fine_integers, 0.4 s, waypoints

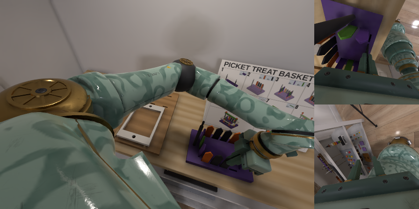R 147 -299 538, 54 37 -76, -69 -32 -65, 34. L 420 59 905, -15 21 -97, -81 -58 0, 4. Base. Head 54 47. Camera 114 64 1371, 41 55 -73, 81 -59 0
14674,-29876,53807,-21038,12860,-3684,3375,42003,5902,90506,-26727,13745,3536,380,0,0,0,9384,8155

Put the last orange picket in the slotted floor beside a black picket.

14714,-29847,53790,-20973,12922,-3669,3375,41976,5942,90371,-26758,13785,3692,1880,14,-62,-6,9278,8177
